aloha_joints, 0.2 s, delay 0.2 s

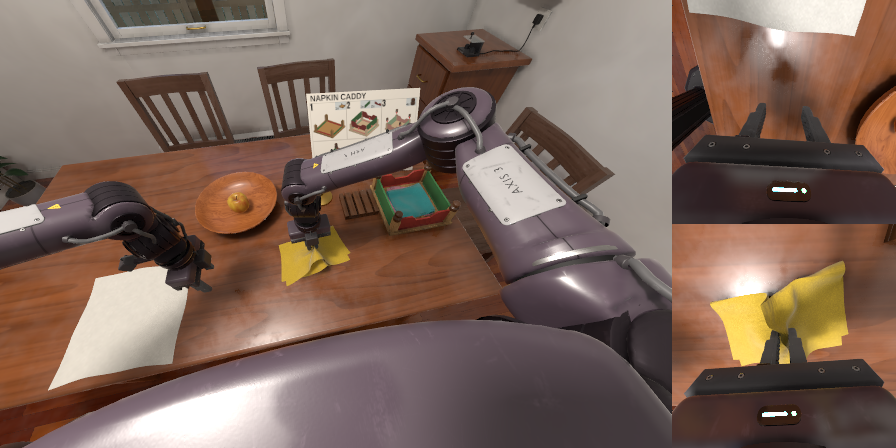R joints 93 7 -120 84 -60 5 -15, 468 -11 53, 0 0 -100, 5 -100 0, 12. L joints 106 60 -125 117 -67 -3 54, 400 271 109, 0 0 -100, 100 0 0, 51. Torso joints 722. Base. Head -12 56. Camera 126 -13 671, 54 -12 -83, -21 -98 0
[1.844, 1.045, -2.186, 2.042, -1.169, -0.049, 0.946, 0.46, 1.615, 0.126, -2.096, 1.464, -1.056, 0.092, -0.266, 0.11, 0.722, 0.000, 0.000, 0.000, -0.208, 0.976]

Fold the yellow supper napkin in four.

[1.844, 1.045, -2.186, 2.042, -1.169, -0.049, 0.946, 0.46, 1.582, 0.113, -2.113, 1.430, -1.034, 0.079, -0.281, 0.06, 0.722, 0.000, 0.000, 0.000, -0.209, 0.976]
